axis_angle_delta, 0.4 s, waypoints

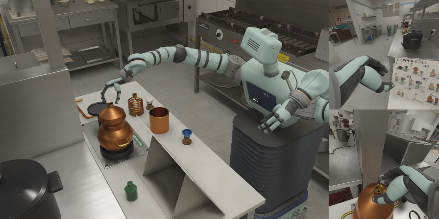R 812 -261 277, 39 39 -83, 71 -71 0, 46, tips 13 10 105, 18 68 105, 3 68 105. L 500 314 380, 37 -53 -76, -82 -58 0, 27, tips 12 -20 104, 17 -59 105, 3 -60 105. Base. Camera 1125 823 927, -40 -74 -54, -87 49 -3

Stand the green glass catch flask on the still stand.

right position: -4.8 -0.1 4.6; rotation: 0.22 0.00 0.98 4.9; gripper: 4.7; thumb: 0.0 0.0 0.0; index: 0.0 0.0 0.0; middle: 0.0 0.0 0.0
left position: 0.0 0.1 0.0; thumb: -0.1 0.0 0.0; middle: 0.0 0.1 0.0
base: 0.0 0.0 0.0
